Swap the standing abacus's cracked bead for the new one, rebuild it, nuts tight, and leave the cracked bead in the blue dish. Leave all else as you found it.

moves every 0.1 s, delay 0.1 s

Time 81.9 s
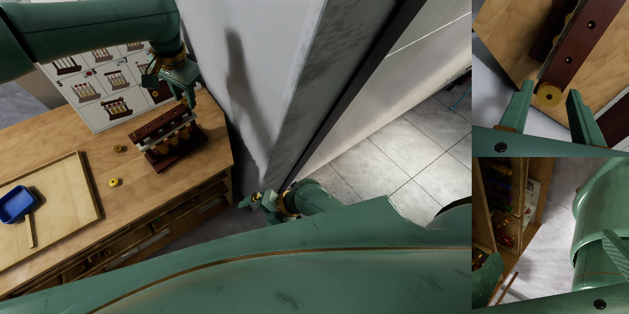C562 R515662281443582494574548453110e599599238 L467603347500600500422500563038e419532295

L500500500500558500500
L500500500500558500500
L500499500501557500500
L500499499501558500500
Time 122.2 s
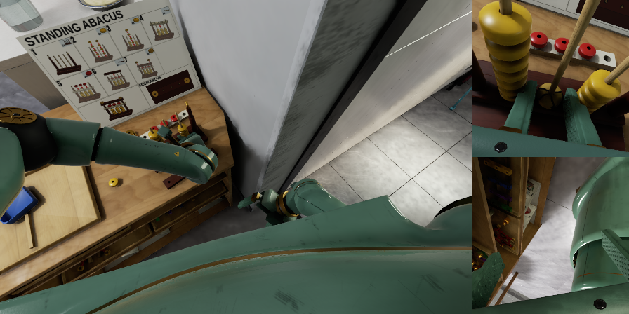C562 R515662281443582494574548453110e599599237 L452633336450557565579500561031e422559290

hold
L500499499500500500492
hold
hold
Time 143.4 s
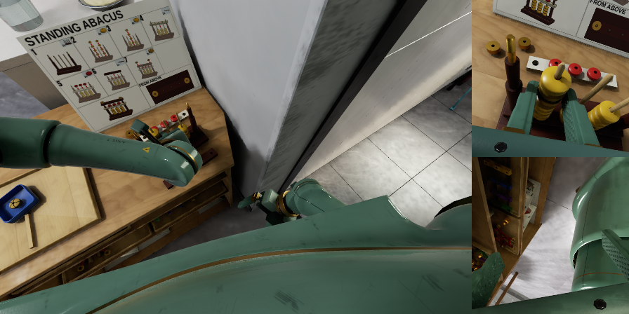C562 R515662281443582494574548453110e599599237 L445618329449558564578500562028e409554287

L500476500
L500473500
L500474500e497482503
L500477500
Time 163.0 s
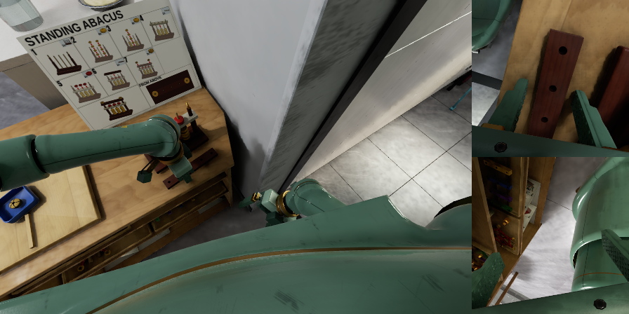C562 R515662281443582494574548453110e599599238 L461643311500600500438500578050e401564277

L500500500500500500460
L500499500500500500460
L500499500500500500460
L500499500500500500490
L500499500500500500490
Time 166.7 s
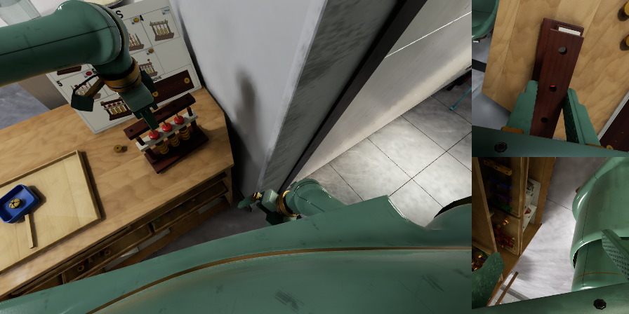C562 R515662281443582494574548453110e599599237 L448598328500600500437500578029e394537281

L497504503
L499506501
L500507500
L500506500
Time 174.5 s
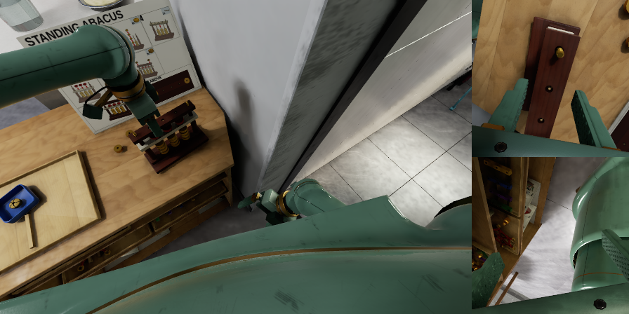C562 R515662281443582494574548453110e599599237 L447608330500600500437500578050e395543281

L512477511500498500500
L507479510500496500496
L497484509500489500500
L486489507500482500500
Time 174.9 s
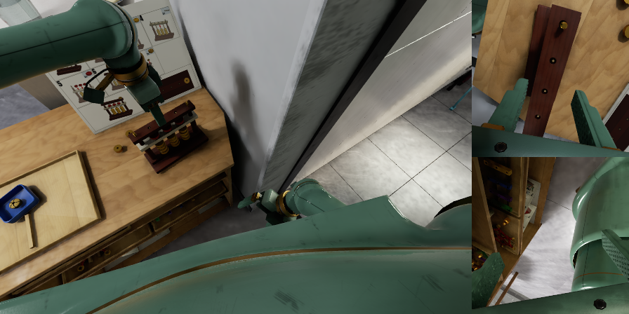C562 R515662281443582494574548453110e599599237 L450599334500600500435500576048e398537284

L474492507500474500500
L466494509500467500500
L461501510500462500500
L460511510500460500500
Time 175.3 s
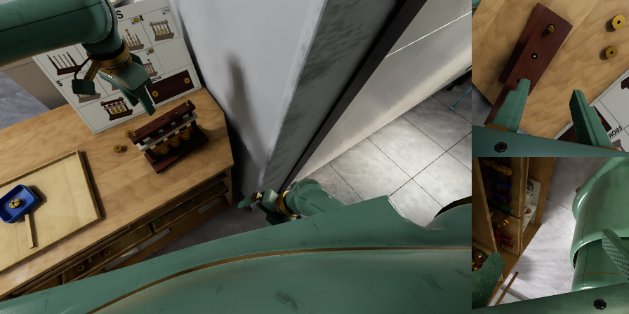C562 R515662281443582494574548453110e599599238 L441596338500600500413500548046e395534282

L464526509500464500500
L467537508500467500500
L470545507500471500500
L473547507501473500500
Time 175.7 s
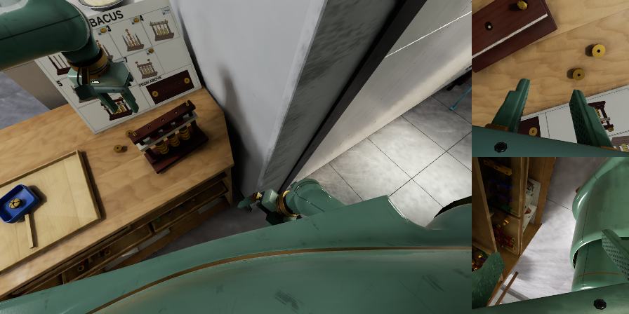C562 R515662281443582494574548453110e599599238 L426605342500600499400500497046e392537279

L476546506501476500500
L478542505501478501500
L482535504501482501500
L487525504501487500500
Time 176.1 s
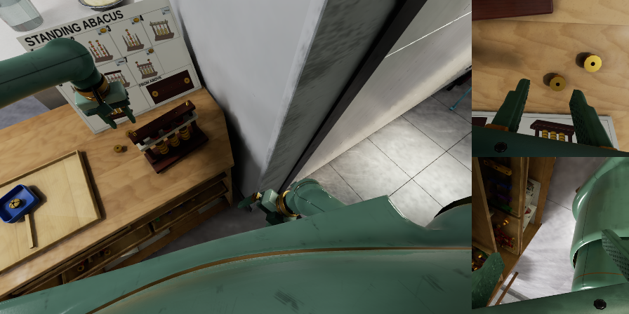C562 R515662281443582494574548453110e599599237 L415624345500600499408500461046e394547279

L493513502501493500500
hold
hold
hold
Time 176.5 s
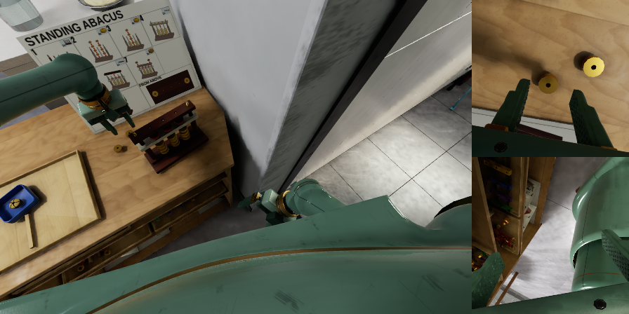C562 R515662281443582494574548453110e599599237 L411631346500600500414500450046e395551279

L499508503
L498516505
L498519505
L498517504
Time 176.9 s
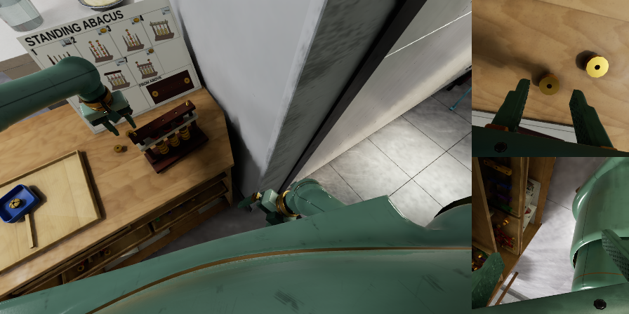C562 R515662281443582494574548453110e599599238 L411635347500600500414500450046e398553280

L499516502
L500514501
L500509500
hold
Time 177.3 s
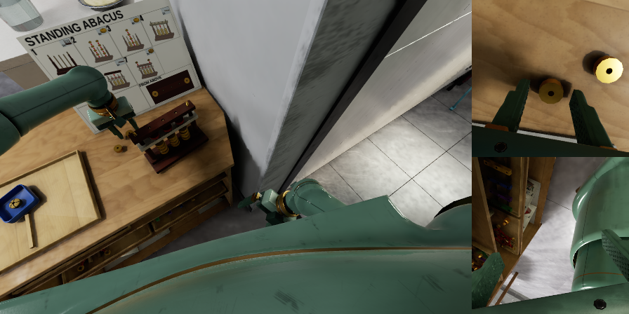C562 R515662281443582494574548453110e599599238 L410641348500600500413500450046e402557282

hold
L499499499500500500460
L499499499500500500460
L500499500500500500463
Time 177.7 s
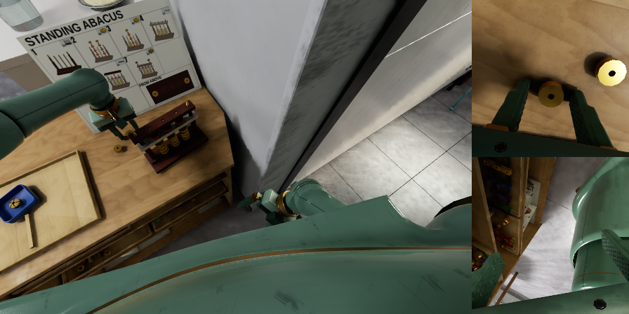C562 R515662281443582494574548453110e599599238 L410642348500600500413500450037e402558282

hold
hold
hold
L501491499
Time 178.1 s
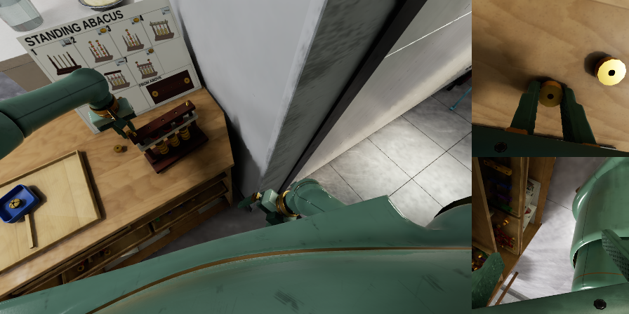C562 R515662281443582494574548453110e599599237 L410642348500600500413500450024e402558282

L503481499500498500500
L508473499500494500500
L514471499499489500500
L521466499499484500500
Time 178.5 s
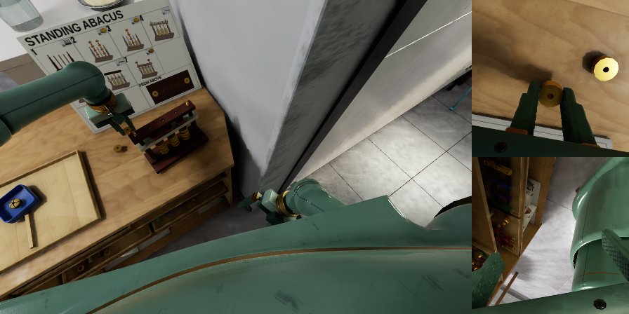C562 R515662281443582494574548453110e599599238 L412636348500600501415500447024e399554281

L526460499500481500500e495473504
L529457498500479499500e497470505
L530456498499478499500e501470507
L532458498499476499500
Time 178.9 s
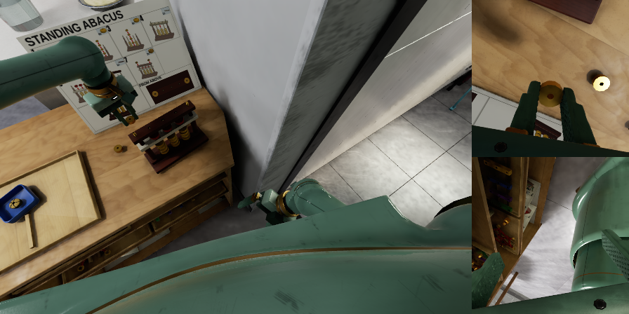C562 R515662281443582494574548453110e599599238 L422620347500600501432500427024e397544282

L534460499499475500500
L538463498499472500500
L542469498499469500500
L546477498500465500500
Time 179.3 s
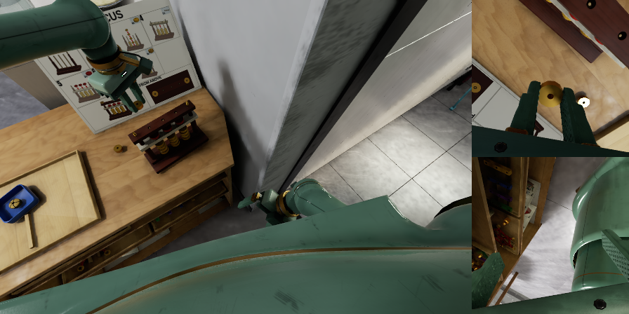C562 R515661281443582494574548453110e599598237 L436603346500600500463500407024e400532286

L548485498500464500500
L544492497500467499500e527482512
L541497497500472499500e537466511
L532499498500477499500e545455509
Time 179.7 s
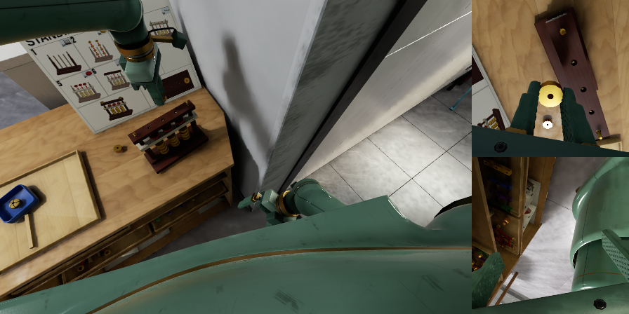C562 R515662281443582494574548453110e599599237 L455597345500600500511500401024e410523291

L522498499500482500500e543458504
L511498500500489500500e526477501
L504498500e512491500
hold
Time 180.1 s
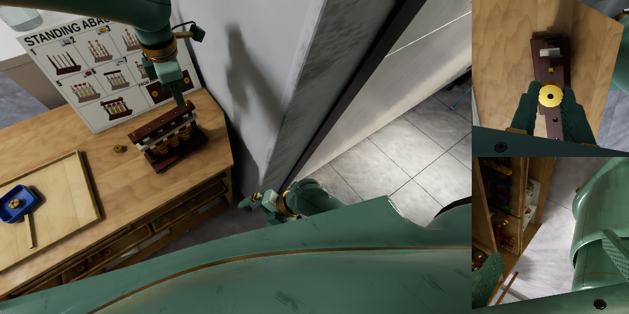C562 R515661281443582494574548453110e599598237 L465597345500600500537500407024e426508293

hold
L504501502501500500500
L507502504
L507503504
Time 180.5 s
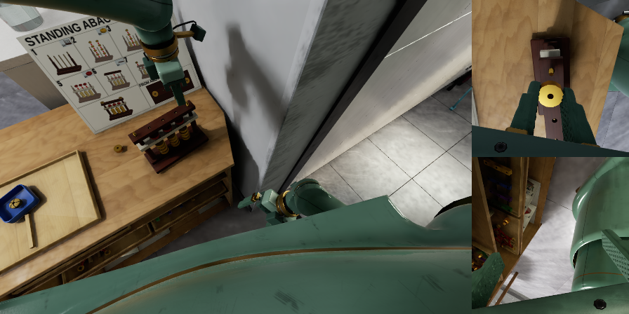C562 R515662281443582494574548453110e599599238 L465597345500600500538500407024e428508293

L505503503
L503504502
L502504501
L501505500
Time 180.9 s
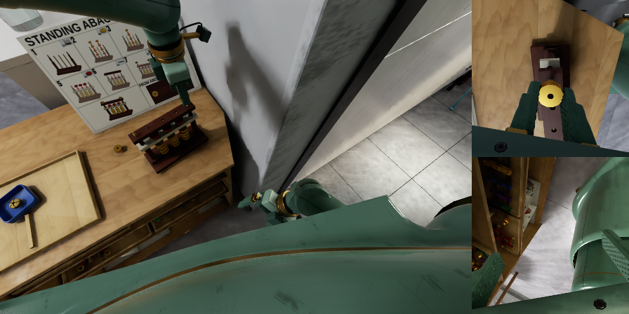C562 R515662281443582494574548453110e599599238 L468599347500600500538500407024e430510294

L500505499
hold
L500501499
hold
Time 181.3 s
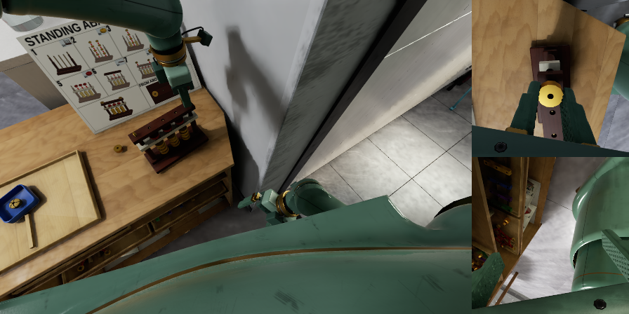C562 R515662281443582494574548453110e599599237 L468601347500600500538500407024e430511295

hold
L500501500
L500502500
L500503500
L500503500500504500500
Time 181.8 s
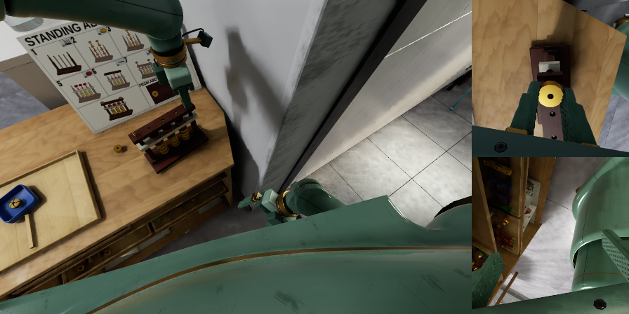C562 R515662281443582494574548453110e599599238 L468601347500600500538500407024e430512295

L500502499500523500500
L500500499500544500500
L500499499500555500500e484520501
L499499500500557500500
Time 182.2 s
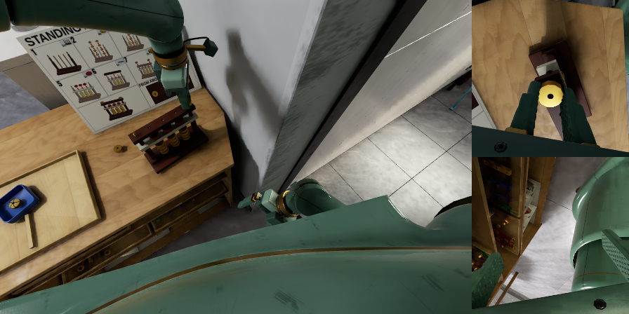C562 R515662281443582494574548453110e599599237 L468602347500600500496500400024e428515295

L499499500500557500500
L500500499500558500500
L500500499500557500500
L500500499500558500500
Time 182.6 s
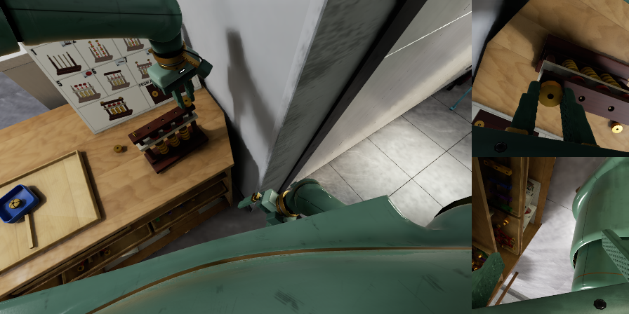C562 R515662281443582494574548453110e599599237 L468602347500600500424500435024e423523295

L499499500500557500500
L499500499500557500500e496511499
L499500499500557500500
L500500499500557500500
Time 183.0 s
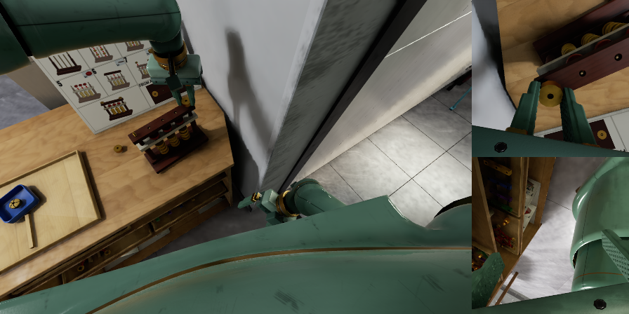C562 R515662281443582494574548453110e599599237 L468602347500600500401500513024e420529295

L500500499500557500500
L499500499500558500500
L499500499501558500500
L499500499501557500500
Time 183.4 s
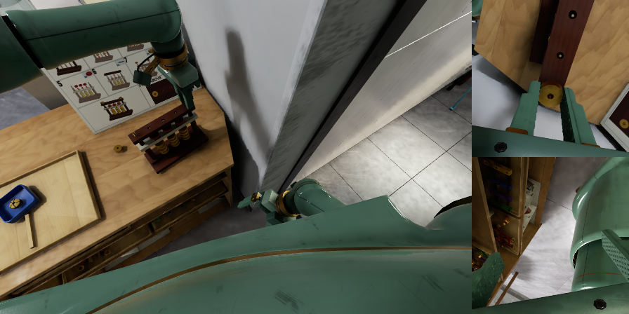C562 R515662281443582494574548453110e599599238 L468602347500600500443500582024e419535295

L500500499500557500500
L500500499500558500500e500509499
L500500499500557500500
L500500499500557500500
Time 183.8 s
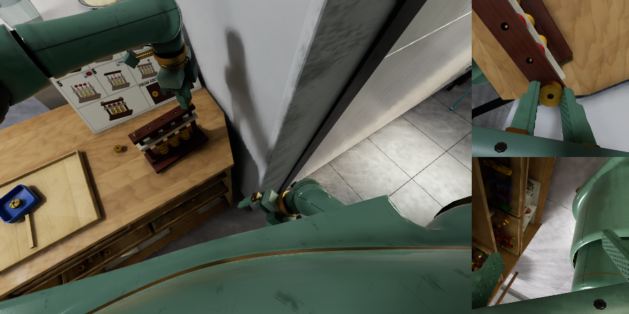C562 R515662281443582494574548453110e599599238 L468603347500600500522500598024e419540294

L500500499500557500500
L500500499501557499500
L500500499500558499500
L500500499500558500500
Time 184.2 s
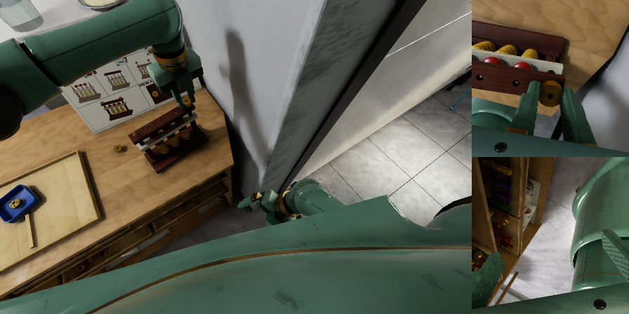C562 R515662281443582494574548453110e599599238 L468603347500600500587500549024e419545293

L500500500501557500500
L500500500501557499500
L500500500500557499500
L500500499500557499500
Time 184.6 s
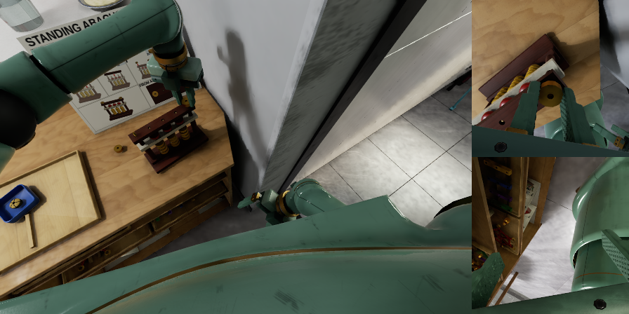C562 R515662281443582494574548453110e599599238 L468603347500600500595500469024e420550293

L501500499500558499500
L501500499500555500500
L501500499500541500500e501503500
L501500499500526499500
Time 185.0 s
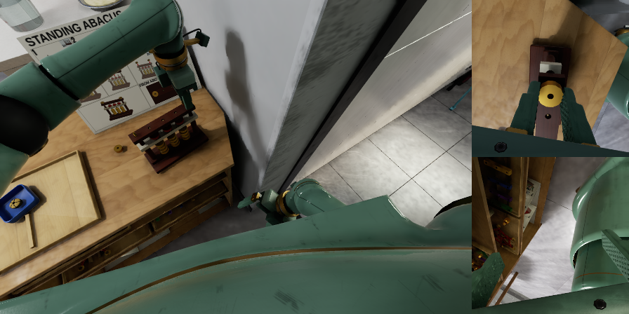C562 R515662281443582494574548453110e599599238 L468603347500600500544500410024e421554292

L500500499500518499500
L501500499500517500500e505513497
L503499499500517500500e519533493
L503498500500517500500e541552487
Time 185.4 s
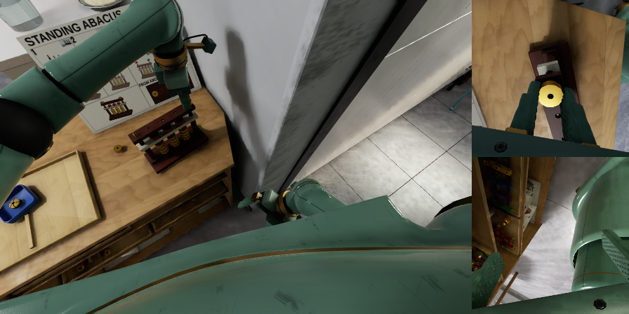C562 R515662281443582494574548453110e599598237 L468602347500600500517500402024e422555292

L500499500500515500500e554553483
L497502499e538531487
L497502499
L496501500500500501500
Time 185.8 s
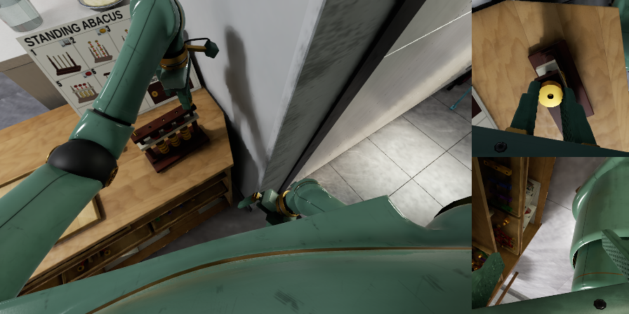C562 R515662281443582494574548453110e598599238 L468602347501600500501500400024e438573286

hold
hold
hold
L498501499500500501515
L498501499500500501514
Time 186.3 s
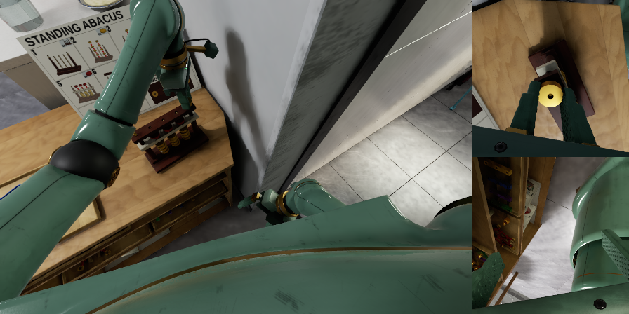C562 R515662281443582494574548453110e599599238 L469602347501600500500500400024e439574286

hold
hold
L501499500500489500500e493496502
L501498500500467500500e481488506
